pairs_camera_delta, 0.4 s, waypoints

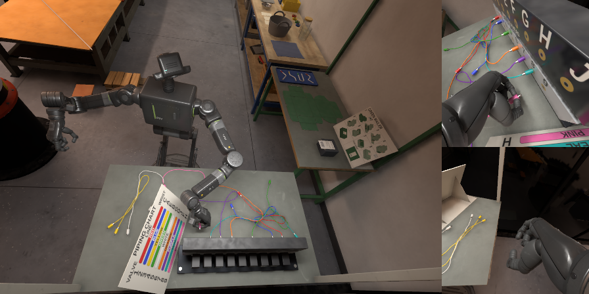R -712 -4 968, 20 64 74, -29 76 -58, 14, tips 18 26 106, 17 68 108, 6 44 74, -10 40 66, -22 40 59. L -113 428 1080, -33 78 54, -94 -20 -29, 2, tips 20 -34 106, 18 -57 108, 7 -45 62, -10 -44 55, -22 -42 50. Base. Camera 2057, 15 -56 -81

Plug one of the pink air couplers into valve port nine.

R: position x=+1 y=-1 z=+0 rotation rx=+0.0 ry=+0.0 rz=+0.0 grip=+1 thumb thumb_x=+0 thumb_y=+0 thumb_z=+1 index index_x=+0 index_y=+0 index_z=+0 middle middle_x=+0 middle_y=+0 middle_z=+0 ring ring_x=+0 ring_y=+0 ring_z=+0 little little_x=+0 little_y=+0 little_z=-1 | L: position x=+28 y=-70 z=+36 rotation rx=-4.1 ry=+13.7 rz=+8.3 grip=-2 thumb thumb_x=-1 thumb_y=-9 thumb_z=-5 index index_x=+2 index_y=+10 index_z=-6 middle middle_x=+0 middle_y=+0 middle_z=+1 ring ring_x=+0 ring_y=+0 ring_z=+0 little little_x=+0 little_y=+0 little_z=+0 | base forward=+0 left=+0 turn_left=+0.0
